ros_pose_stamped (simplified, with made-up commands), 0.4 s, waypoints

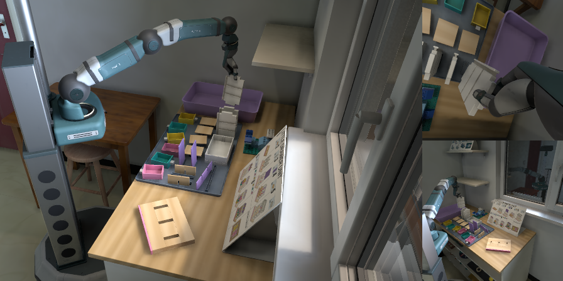R 777 20 279, 46 -51 -72, -24 71 -66, 0, tips 41 47 118, 20 49 123, 5 40 64. Base. Camera 49 -1319 948, 34 75 -56, 92 -38 5
pose: {position: {x: 0.7770, y: 0.0199, z: 0.2789}, orientation: {x: -0.197, y: 0.907, z: -0.324, w: 0.184}}
gripper: {position: 0.0000}
thumb: {thumb_x: 0.0413, thumb_y: 0.0465, thumb_z: 0.1181}
index: {index_x: 0.0201, index_y: 0.0494, index_z: 0.1227}
middle: {middle_x: 0.0054, middle_y: 0.0405, middle_z: 0.0644}
base: {forward: 0.0000, left: 0.0000, turn_left: 0.000}

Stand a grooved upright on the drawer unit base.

pose: {position: {x: 0.6970, y: -0.0412, z: 0.3126}, orientation: {x: -0.099, y: 0.930, z: -0.326, w: 0.139}}
thumb: {thumb_x: 0.0272, thumb_y: 0.0533, thumb_z: 0.1170}
index: {index_x: 0.0203, index_y: 0.0450, index_z: 0.1208}
middle: {middle_x: 0.0055, middle_y: 0.0400, middle_z: 0.0639}
base: {forward: -0.0002, left: 0.0000, turn_left: 0.000}
